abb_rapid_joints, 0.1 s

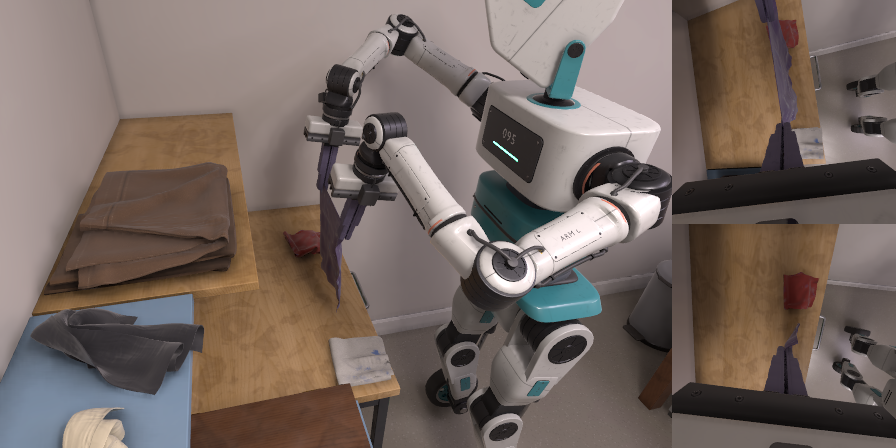R joints 125 38 -122 100 -72 71 141, 505 -193 1056, 17 1 -98, -98 -4 -17, 2. L joints 77 20 -60 97 -105 100 -19, 495 22 1054, 18 -24 -95, -98 -5 -18, 2. Torso joints 402. Base. Camera 677 756 1575, -18 -81 -55, -98 20 3
T_ROB_R: MoveAbsJ [125.1,37.8,-121.7,100.2,-72.0,71.3,141.5], vmax, fine, tool0;
T_ROB_R: g_MoveTo 2.2;
T_ROB_L: MoveAbsJ [77.4,20.4,-60.1,97.0,-105.4,99.6,-19.2], vmax, fine, tool0;
T_ROB_L: g_MoveTo 1.9;
Set_torso [402.5];
Set_base [0.0,0.0,0.0];

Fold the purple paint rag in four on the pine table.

T_ROB_R: MoveAbsJ [125.4,38.6,-122.0,100.4,-72.4,71.8,140.6], vmax, fine, tool0;
T_ROB_R: g_MoveTo 5.5;
T_ROB_L: MoveAbsJ [77.4,20.5,-60.1,97.0,-105.5,99.8,-19.3], vmax, fine, tool0;
T_ROB_L: g_MoveTo 0.0;
Set_base [0.2,0.0,0.0];
